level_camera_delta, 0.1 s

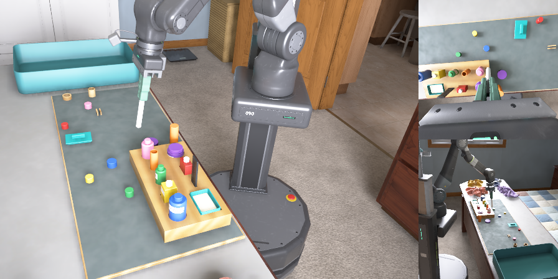R -143 464 901, -13 99 -5, -41 0 91, 6. Base. Camera 1400, 4 55 83, 100 -8 0

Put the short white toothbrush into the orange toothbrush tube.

R528496457498498501494 B500500500
